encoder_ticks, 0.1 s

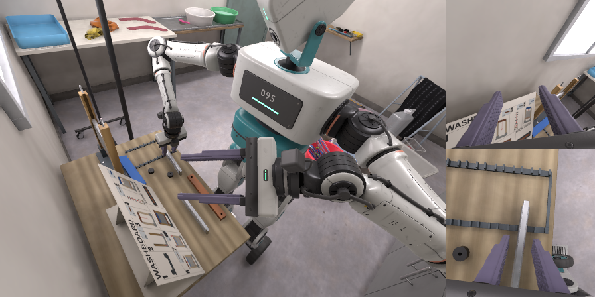R joints 70 70 -118 127 48 -75 -11, 253 -370 53, -4 -28 -96, -99 14 0, 38. L joints 77 63 -58 127 86 -43 46, 479 67 499, 52 -77 -38, -56 -64 52, 62. Torso joints 392. Base. Camera 632 261 832, -55 -44 -71, -71 69 13
2841,2849,703,3492,2593,1196,1921,38,2929,2765,1386,3498,3030,1563,2576,62,392,0,0,2048

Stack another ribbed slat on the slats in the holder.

2838,2827,670,3459,2575,1231,1936,38,2928,2765,1385,3498,3031,1564,2576,62,393,0,0,2048
